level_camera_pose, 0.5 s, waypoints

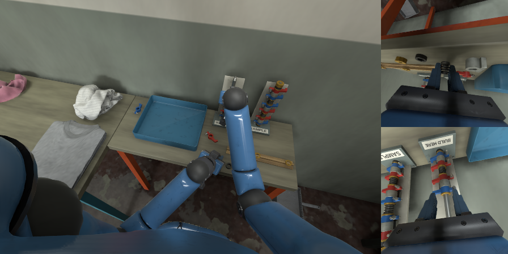R 173 566 540, 17 71 69, -97 0 23, 39. L 120 727 345, 43 71 57, -80 0 60, 21. Base. Camera 756, 0 82 57, 100 0 0
R543641385517571569403500523039 L530682336543571557420500560021 B500500500

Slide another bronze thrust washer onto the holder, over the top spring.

R575655354485571569402500478039 L535637356532571563411500545015
